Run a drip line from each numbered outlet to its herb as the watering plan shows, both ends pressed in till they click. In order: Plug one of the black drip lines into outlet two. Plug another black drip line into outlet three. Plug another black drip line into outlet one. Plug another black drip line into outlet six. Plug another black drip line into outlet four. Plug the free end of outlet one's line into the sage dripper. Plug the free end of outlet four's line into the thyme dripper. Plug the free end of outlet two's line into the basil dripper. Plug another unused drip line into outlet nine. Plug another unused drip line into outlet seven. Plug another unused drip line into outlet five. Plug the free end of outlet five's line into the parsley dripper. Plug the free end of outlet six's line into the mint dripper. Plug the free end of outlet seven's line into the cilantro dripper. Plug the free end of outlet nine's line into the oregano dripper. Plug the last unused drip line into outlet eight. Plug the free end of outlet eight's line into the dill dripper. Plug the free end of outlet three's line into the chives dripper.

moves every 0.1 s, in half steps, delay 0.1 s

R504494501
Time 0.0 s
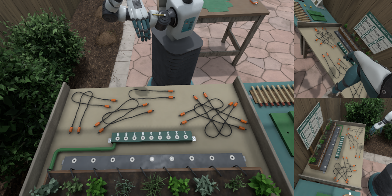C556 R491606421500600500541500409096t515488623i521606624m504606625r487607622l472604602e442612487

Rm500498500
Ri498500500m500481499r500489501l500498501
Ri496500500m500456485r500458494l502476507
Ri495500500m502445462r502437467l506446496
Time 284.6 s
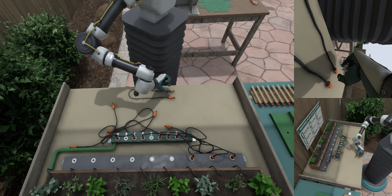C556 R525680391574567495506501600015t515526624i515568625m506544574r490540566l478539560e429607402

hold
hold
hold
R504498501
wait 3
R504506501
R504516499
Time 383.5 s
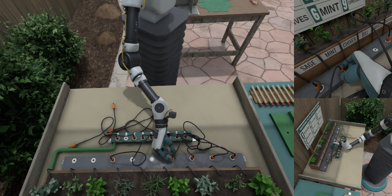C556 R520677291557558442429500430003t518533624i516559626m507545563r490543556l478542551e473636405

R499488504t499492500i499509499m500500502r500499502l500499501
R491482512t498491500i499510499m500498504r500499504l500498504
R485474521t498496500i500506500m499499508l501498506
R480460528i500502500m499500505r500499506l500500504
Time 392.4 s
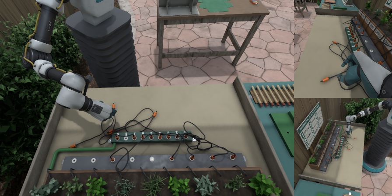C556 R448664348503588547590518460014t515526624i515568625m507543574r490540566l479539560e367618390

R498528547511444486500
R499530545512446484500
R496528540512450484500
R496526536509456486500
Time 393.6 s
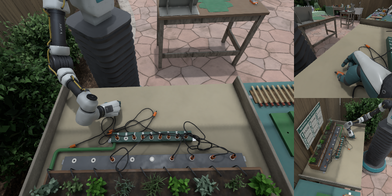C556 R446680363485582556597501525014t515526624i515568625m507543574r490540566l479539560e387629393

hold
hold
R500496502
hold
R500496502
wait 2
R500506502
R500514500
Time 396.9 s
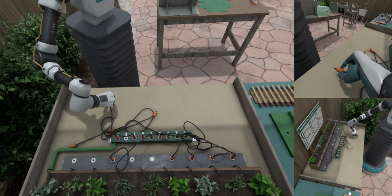C556 R438676372485589544595500532003t515534624i516559626m507544565r490541558l479541553e368625396

R468480536493488496500
R466482536493488496500
R465484529495490497500
R462486527495490497500
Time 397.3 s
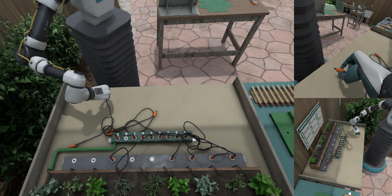C556 R431672379484591537592500540003t515534624i516559626m507544565r490542557l478542552e356616395

R461488522495492497500
R461488522495492497500
R461488522495490497500
R469490520496492499500
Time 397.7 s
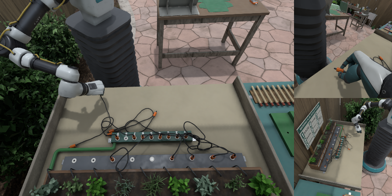C556 R422671383484593533589500545003t515534624i516559626m507544565r490542557l478542552e347598390

R487494512498496500500
R499498504
hold
hold
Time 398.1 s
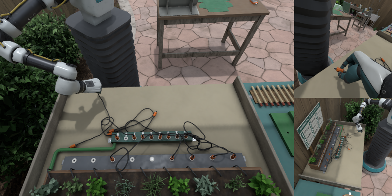C556 R419670385483594531588500548003t515534624i516559626m507544565r490542557l478542552e346585385

R498492502502498500500
R494486501
R491480494
R493478484500502500500
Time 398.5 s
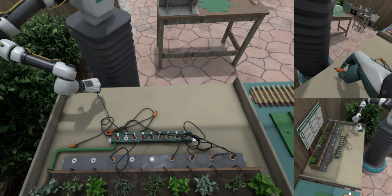C556 R418669385483593531587500549003t515534624i516559626m507544565r490542557l478542552e346582383

R498482463496506501500
R500486443491510504500
R504492425482514506500t502507498m500501500
R505496417475516511500
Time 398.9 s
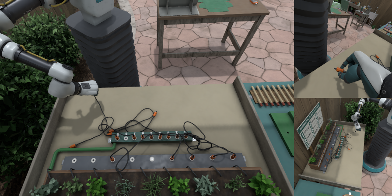C556 R418666376483594528590503544003t515534624i516559626m507544565r490542557l478542552e351570377

R508498416468518514500t502508498
R509498412462520516500t502510497i502491497m500500499
R508496414460520516500t502511497i502490497r500500499l500500499
R507494420458522514500t502512496i502488496m500500498
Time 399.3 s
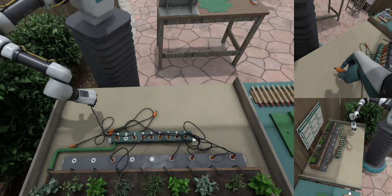C556 R418666357476597509593520530003t516534624i516559626m507545565r490542557l478542552e350573379

R504492425459522512500t502514496i502487495
R503492427457522509500t502515495i502485494r499501499
R502490433458522507500
R497488436458522505500i502486495
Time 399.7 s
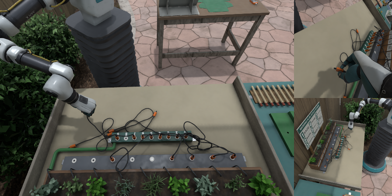C556 R419665341469594487594532508002t516534624i516558625m507545563r490543556l478542551e348580381

R494484440456522503500
R492484441457522501500
R489482445457520501500
R487482444457520499500
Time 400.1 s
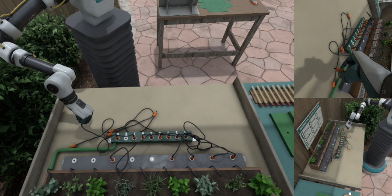C556 R417662328464587466593532484002t516534624i516558626m507545563r489543556l478542551e346586384

R485480448456520497500
R483480447456520495500
R481480447456520495500
R481482445457520493500
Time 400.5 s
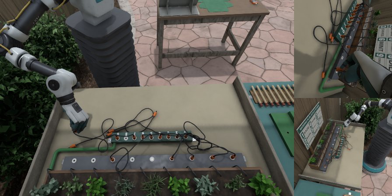C556 R413658316460576448590522463002t516534624i516558626m507545563r489543556l478542551e345596390

R480486441457520493500
R481494437459518493500
R487512434466512495500
R497530436478508497500
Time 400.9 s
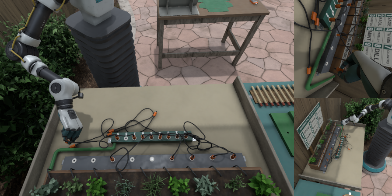C556 R409656303456561434585504447002t516534624i516558626m507545563r489543556l478542551e349611397

R505542446
R511546459t500514495i502484494
R509544477500498500500
R504538491
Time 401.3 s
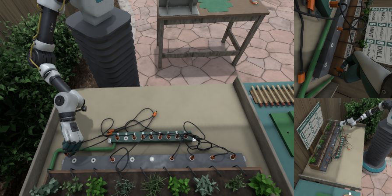C556 R410664292455557432584500445002t516534624i516558626m507545563r489543556l478542551e362625401

R500528498t501512496i502487495
R500520500t501508498i502491497
R502510502t501506499i501493498
Rm500500501r500500501l501500501
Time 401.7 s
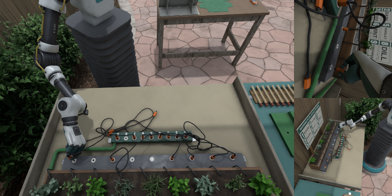C556 R410670292455558432584500446003t515534624i516558625m507545563r489543556l478542551e367628402

Rt501507498
Ri501492498
hold
hold
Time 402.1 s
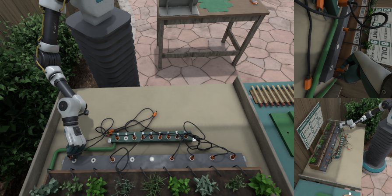C556 R410670292456558431584500446003t515533624i516558626m507545564r490543557l478542552e367629402

hold
hold
hold
hold
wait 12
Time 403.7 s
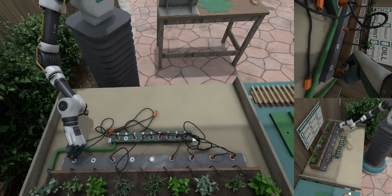C556 R410670292456558431584500446003t515533624i516558626m507545564r490543557l478542552e367628402

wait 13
R500500500497500497500
R500504498495500495500
R500508498495500495500
R500506498495500495500
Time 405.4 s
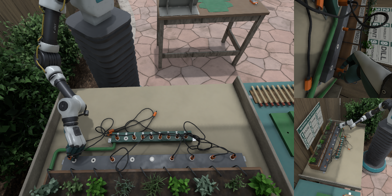C556 R410671291457557430584498446003t515533624i516558626m507545564r490543557l478542552e367629402

R502506498
R502508500
hold
R502504502
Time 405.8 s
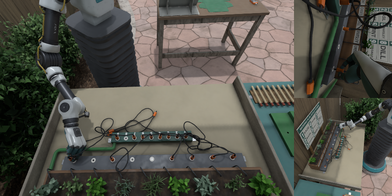C556 R410673290458557429584495446003t515533624i516558626m507545564r490543557l478542552e368629403

hold
R500502502
hold
R500502502
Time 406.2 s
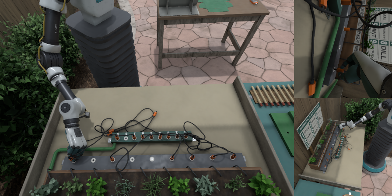C556 R410674291458557429584495446003t514533624i516558626m507545564r490543557l478542552e369630403

R500504500t501509498i501491497m500500501r500499501
R502504500t502510497i502490496r500499500
R500506502t502511497i502488496m500500499r500500499l500500499
R500508502t503513496i502487495
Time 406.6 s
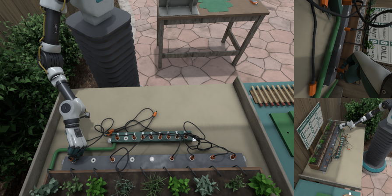C556 R410675290458556429584495446003t513534624i516558626m507545564r490542557l478542552e369630403

R500508502t503514496i502485495r500501499
R500508502t504515495i503484494
R500508502
R498508502
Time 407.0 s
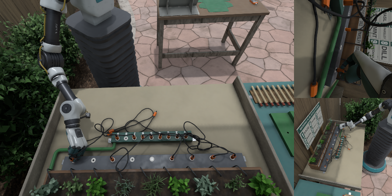C556 R410675291458556429584494446002t512534624i516558626m507545563r490543556l478542551e370630403

hold
hold
R498508502t505518494i503481492
R495510503t506526489i505473487
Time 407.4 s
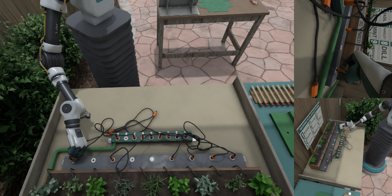C556 R410676291458556429584494446001t512535624i516558626m507545563r490543556l478542551e370630403

R493514505t506527489i505472487
R493516505t507527489
R491518506i506472486
R491522506
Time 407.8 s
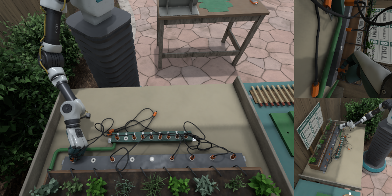C556 R410676291458556428584494446000t510536623i516558626m507545563r490543556l478542551e370630403

R489522506
R489522504
hold
Rt506517493i504477490
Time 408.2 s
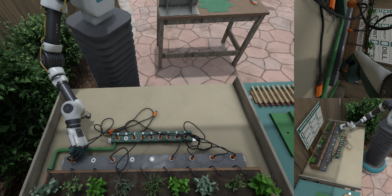C556 R410678292459556428584494447000t511542622i516555625m507545563r490543556l478542551e370631404

Rt507518492i505476488
hold
Rt506513495i503481491
Rm499500501l500500501
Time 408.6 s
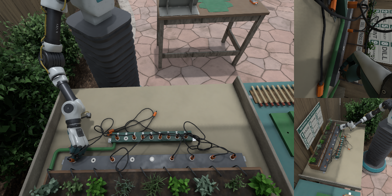C556 R410678292459556428584493447000t511543622i516555625m507545563r490543556l478542551e370631404

R488508498t505507497i502486494m499500502r500499502
R488502498t504496501i498498498m500499507r500499504l501499503
R491498496t503487503i497508500m500498508r500499505l501499505
R491488494t502485503i498510501m500500504r500499504l501498507
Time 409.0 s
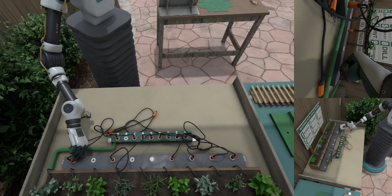C556 R410679292459557429584494447000t513543621i517555625m506544566r490542558l478541552e369631404

R495476495t500486502i498510501m500500502r500497504
R499464496t500504501i499504501m500500504r500499505
R504462499t500507500i500499500m500500504
R506466499i500499500
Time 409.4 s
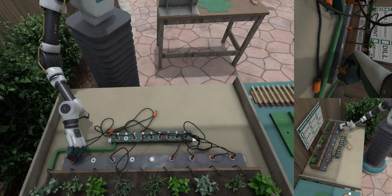C556 R408676291458557429584495446011t515529625i515566626m506543572r490540564l479539559e368630403

R506478501t500507500
R504488501
Rt500504500
Rt500504500i500499500
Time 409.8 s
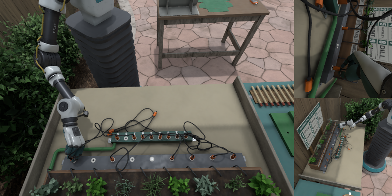C556 R409671291458557429584495446001t515538625i515565626m506544574r490540566l479539559e366628402

Rt501506498i501494499m500500499r500500499
Rt501509497i501491498m500500497r500500497l500500498
hold
R500500502t501507498m500500497r500500497l501500497
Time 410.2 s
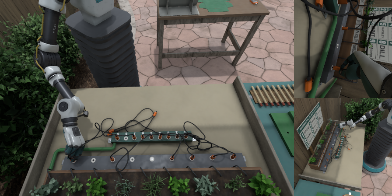C556 R409671291458557429584495446000t515542624i516561625m506544573r490540565l479539559e367628402

R497502503t501505499i501496499m500500497r500500497
R495506505m500500497l501501498
R495510505t502506498i501494499m500500497r500500497l500500498
R495514505t502508497i501493498m500500497l500500498
